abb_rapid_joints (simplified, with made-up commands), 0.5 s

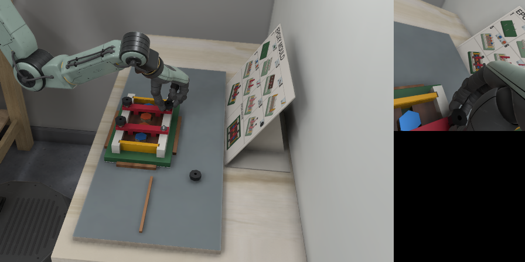R joints 18 23 98 30 -98 -46, 641 -63 102, -1 0 -100, 78 62 0, 21, tips 15 35 148, 32 72 149, 9 77 150, -13 49 75. Torso joints 696. Base. Camera 681 -1147 892, 4 77 -64, 100 0 7
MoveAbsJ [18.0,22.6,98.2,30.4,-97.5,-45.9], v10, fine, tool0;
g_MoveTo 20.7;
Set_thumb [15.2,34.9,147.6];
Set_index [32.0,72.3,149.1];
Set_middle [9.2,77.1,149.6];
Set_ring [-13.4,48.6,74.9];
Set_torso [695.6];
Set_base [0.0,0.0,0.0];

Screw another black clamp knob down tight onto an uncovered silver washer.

MoveAbsJ [8.9,15.1,109.9,1.1,-88.2,-1.4], v300, fine, tool0;
g_MoveTo 4.6;
Set_thumb [27.0,74.9,130.5];
Set_index [28.0,54.3,141.7];
Set_middle [7.1,55.5,140.0];
Set_ring [-13.4,49.9,69.5];
Set_base [0.1,0.0,0.0];
